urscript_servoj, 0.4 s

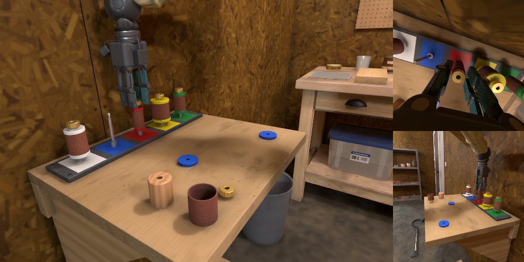R joints 124 30 27 66 -43 -68 33, 927 -421 996, 1 -1 -100, -40 -92 0, 35. Torso joints 602. Base. Camera 631 208 1165, 19 -91 -37, -98 -19 -4
servoj([2.1569, 0.5262, 0.4731, 1.1434, -0.7452, -1.1924, 0.5719])
rq_move(175)
set_torso([0.602])
set_base([0.000, 0.000, 0.0000])

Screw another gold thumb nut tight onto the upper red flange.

servoj([2.1052, 0.5927, 0.6304, 1.1414, -0.8852, -1.2562, -0.2719])
set_torso([0.603])
set_base([0.000, 0.000, -0.0004])
